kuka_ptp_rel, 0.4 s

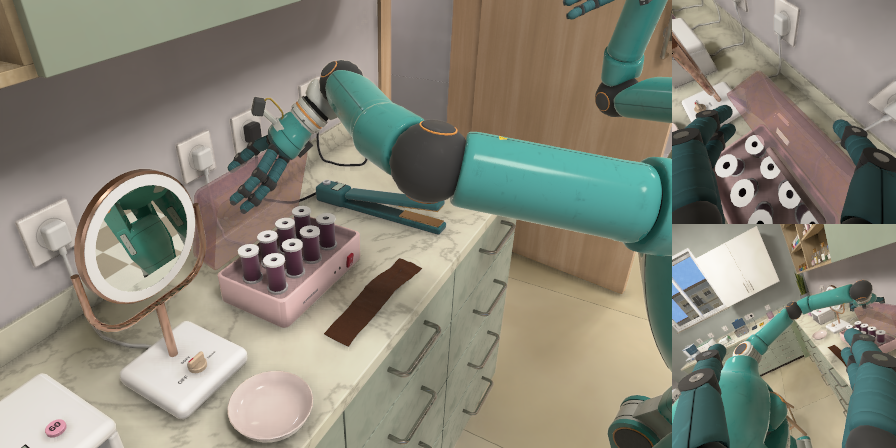R joints 74 48 26 132 -63 78 -55, 295 -110 449, 6 99 -9, 93 -9 -36, 126, tips 0 -75 146, 12 74 147, -12 74 147. L joints 112 58 -80 72 -131 90 1, 720 361 205, 50 61 -62, 78 -62 2, 111, tips 0 64 145, 12 -64 146, -12 -63 147. Torso joints 425. Camera 75 906 623, 54 -66 -52, -80 -60 -5

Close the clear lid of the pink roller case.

R: PTP_REL {A1 -0.09, A2 -0.03, A3 0.04, A4 0.02, A5 0.02, A6 0.02, A7 -0.03}
L: PTP_REL {A1 -1.49, A2 9.08, A3 1.36, A4 21.12, A5 1.37, A6 8.07, A7 8.93}
L: GRIP(109.6)
